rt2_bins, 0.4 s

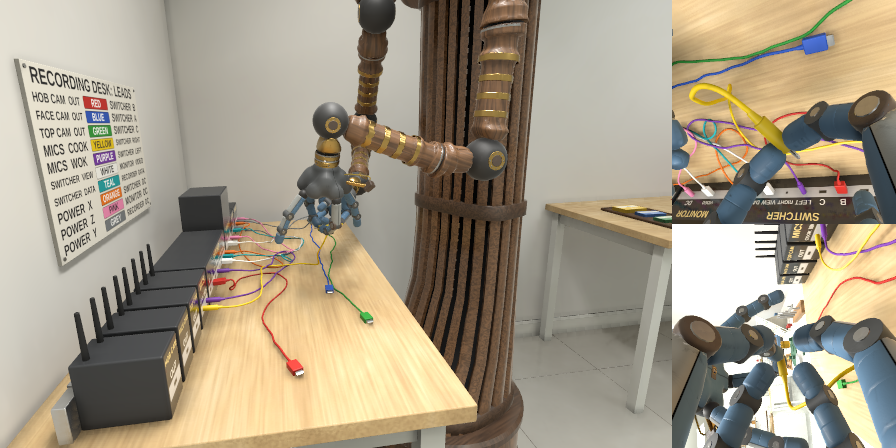R 429 -77 182, 85 50 -15, -45 56 -69, 29, tips 0 -25 179, 24 0 179, 0 24 179, -25 0 179. L 485 36 165, -2 -26 -96, 0 96 -26, 6, tips 0 12 161, 115 0 177, -1 -13 161, -115 0 177. Base. Camera 977 904 436, -51 -82 -25, -85 53 -3

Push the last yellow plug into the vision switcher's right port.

0 128 128 128 128 128 128 217 128 128 128 128 128 128 128 128 128 128 128 128 128 128 128 128 128 128 255 128 128 128 128 128 128 128 128 128 128 128 128 128 126 131
